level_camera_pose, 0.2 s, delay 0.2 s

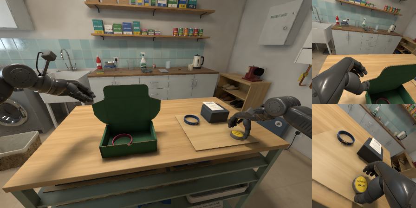R 418 384 475, 0 100 0, -18 0 98, 74, tips 15 2 125, 21 91 126, 4 91 125, -13 92 121, -28 93 108. L -286 212 480, 68 71 19, 27 0 -96, 20, tips 15 -29 124, 21 -64 126, 4 -64 125, -12 -65 122, -28 -67 110. Base. Head -4 16. Camera 430, 1 45 89, 100 -1 0
R605596369500600500482500598074t500500500i500500500m500500500r500500500l500500500 L428553370568571519527500404020t500500500i500500500m500500500r500500500l500500500 B500500500 E500500

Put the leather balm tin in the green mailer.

R605601369500600500482500598074l500501499 L428553370568570519527500404021t500501500
